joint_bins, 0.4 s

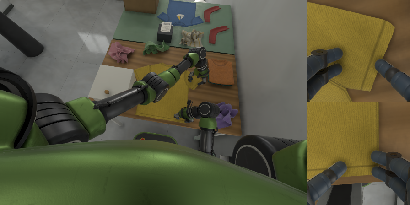R joints -2 -26 133 41 -101 103, 289 -145 21, 0 0 -100, -2 -100 0, 32, tips 0 -25 146, 12 24 147, -12 24 147. L joints -36 48 37 40 -79 96, 574 -218 21, 0 1 -100, -42 -91 -1, 42, tips 0 30 145, 12 -29 147, -12 -29 147. Torso joints 572. Base. Camera 88 7 771, 35 5 -93, 15 -99 0

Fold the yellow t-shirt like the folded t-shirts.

127 128 124 127 132 126 64 128 128 128 128 128 128 128 128 128 129 129 121 129 131 124 85 128 128 128 128 128 128 128 128 128 128 128 128 128
